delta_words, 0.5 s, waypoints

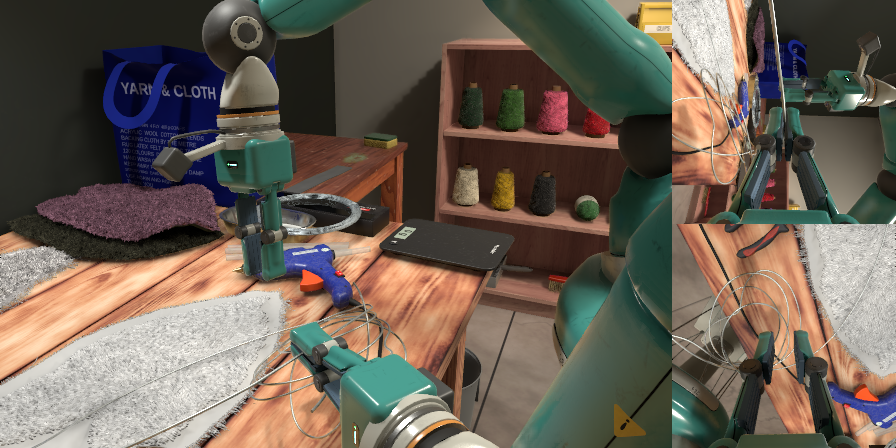R -85 261 547, 5 99 -15, -72 14 68, 19. L -28 271 402, -53 0 85, 0 -100 0, 0. Camera 446, -1 37 93, 100 2 0

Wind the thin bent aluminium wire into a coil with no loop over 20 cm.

R right 37 up 1 near 6 tipnear 3 cw 59 tipright 15 close 1 L down 1 tipaway 0 open 1
